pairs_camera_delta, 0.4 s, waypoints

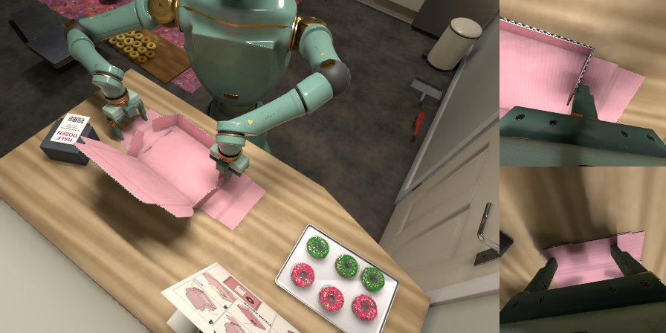R -410 -139 1053, 3 59 81, 57 -67 47, 100. L -68 25 952, -10 52 85, 82 52 -23, 0. Base. Camera 873, 8 -52 -85

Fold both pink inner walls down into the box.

R: position x=+2 y=-5 z=-10 rotation rx=+0.2 ry=+0.2 rz=-0.2 grip=+1 | L: position x=+35 y=+34 z=-20 rotation rx=+0.0 ry=+0.1 rz=+0.0 | base forward=+0 left=+0 turn_left=+0.0
